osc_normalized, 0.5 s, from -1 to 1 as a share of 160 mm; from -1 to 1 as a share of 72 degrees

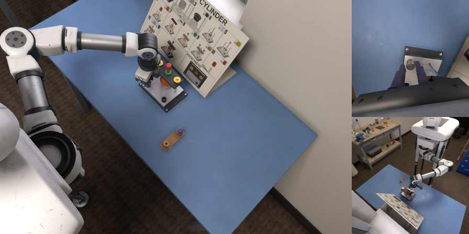R 667 129 58, 1 0 -100, 93 37 1, 26. Base. Camera 304 -289 1021, 32 23 -92, 72 -69 8

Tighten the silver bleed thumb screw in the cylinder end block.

[0.003, 0.000, 0.001, 0.003, 0.002, -0.612, 0.78, 0.000, 0.000, 0.000]
